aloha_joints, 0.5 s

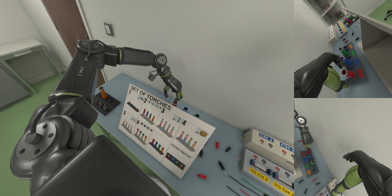R joints 112 32 -58 83 -91 101 -156, 489 -130 532, -1 -1 -100, 86 50 -1, 96, tips 15 -12 123, 21 106 124, 4 106 125, -13 107 122, -28 104 102. L joints 99 49 -114 86 132 -53 -66, 508 201 163, 2 0 -100, -10 99 0, 42, tips 14 -18 124, 24 -75 125, 6 -75 125, -10 -40 63, -22 -39 57. Torso joints 472. Base. Head 38 47. Camera 88 50 620, 54 42 -73, 62 -79 0
[1.734, 0.858, -1.982, 1.493, 2.302, -0.923, -1.156, 0.44, 0.014, -0.018, 0.124, 0.024, -0.075, 0.125, 0.006, -0.075, 0.125, -0.010, -0.040, 0.063, -0.022, -0.039, 0.057, 1.954, 0.559, -1.021, 1.449, -1.591, 1.767, -2.721, 1.00, 0.015, -0.012, 0.123, 0.021, 0.106, 0.124, 0.004, 0.106, 0.125, -0.013, 0.107, 0.122, -0.028, 0.104, 0.102, 0.472, 0.000, 0.000, 0.000, 0.662, 0.819]

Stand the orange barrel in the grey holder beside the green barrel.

[1.910, 1.248, -2.138, 1.653, 2.082, -0.788, -0.754, 0.43, 0.014, -0.018, 0.124, 0.024, -0.075, 0.125, 0.006, -0.076, 0.125, -0.010, -0.040, 0.066, -0.022, -0.039, 0.059, 1.954, 0.558, -1.022, 1.446, -1.593, 1.766, -2.723, 1.00, 0.015, -0.012, 0.123, 0.021, 0.106, 0.124, 0.004, 0.106, 0.125, -0.013, 0.107, 0.122, -0.028, 0.104, 0.102, 0.472, 0.000, 0.000, 0.000, 0.662, 0.819]
